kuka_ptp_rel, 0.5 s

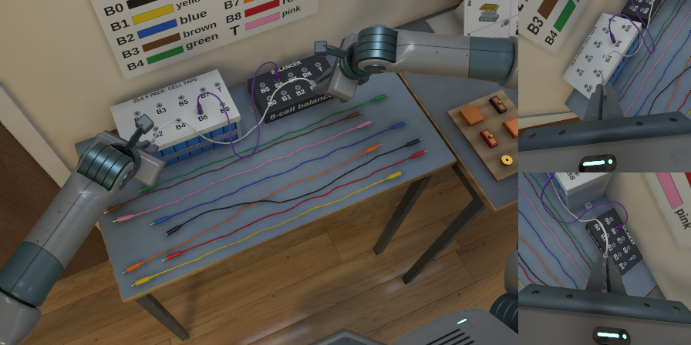R joints 114 38 -100 100 -90 72 13, 706 -167 164, 44 14 -89, 71 -66 25, 9. L joints 119 52 -105 106 -88 61 4, 696 245 187, 53 -27 -80, -71 -65 -26, 9. Torso joints 569. Base. Camera 120 213 1101, 42 -16 -89, -40 -92 -3

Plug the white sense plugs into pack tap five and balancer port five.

R: PTP_REL {A1 -10.58, A2 -3.48, A3 3.38, A4 -1.43, A5 -30.46, A6 -15.18, A7 35.60}
R: GRIP(0.0)
L: PTP_REL {A1 -14.83, A2 -8.11, A3 6.40, A4 -2.67, A5 -42.08, A6 -12.37, A7 47.58}
L: GRIP(0.2)
